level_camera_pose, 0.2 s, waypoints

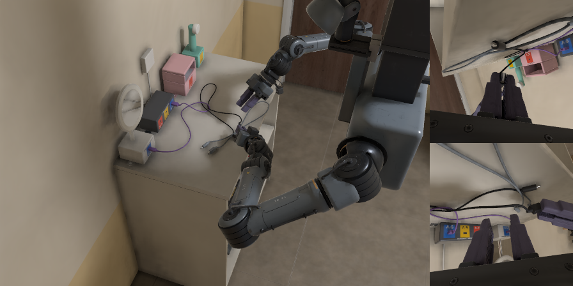R 93 1252 1383, -65 68 -34, 47 0 -88, 27. L 82 1285 1285, -27 36 89, -89 -45 -9, 8. Base. Camera 1345, -1 73 69, 100 1 0
R523813596435568466547500412027 L521821571473536589411455491008 B500500500

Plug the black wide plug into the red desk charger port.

L519821572477529593417445496000
